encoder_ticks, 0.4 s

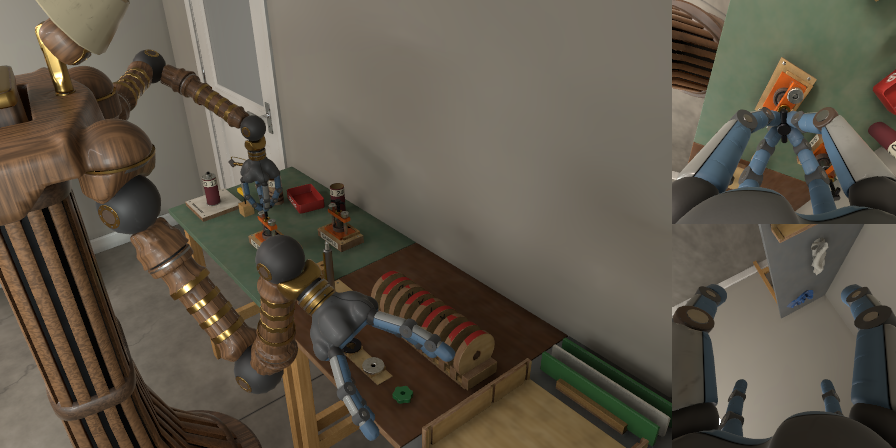R joints 52 31 15 132 -4 -107 -17, 369 -833 431, 37 -73 -57, 39 -44 81, 195, tips 0 -110 179, 109 0 179, 0 109 179, -109 0 179. L joints 63 99 -114 122 85 -65 -40, 547 328 172, 0 0 -100, 14 99 0, 14, tips 0 17 179, 16 -1 180, 0 -17 178, -17 1 179. Torso joints 424. Base. Camera 14 -1404 1131, 36 78 -51, 89 -46 -7
2635,2397,2217,3552,2007,835,1860,195,0,-110,179,109,0,179,0,109,179,-109,0,179,2770,3174,750,3439,3011,1308,1596,14,0,17,179,16,-1,180,0,-17,178,-17,1,179,424,0,0,2048

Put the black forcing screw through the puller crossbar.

2635,2397,2218,3552,2007,835,1860,195,0,-110,179,109,0,179,0,109,179,-109,0,179,2768,3165,742,3435,3000,1310,1599,0,0,2,170,-8,3,165,1,3,166,6,-1,165,424,0,0,2048
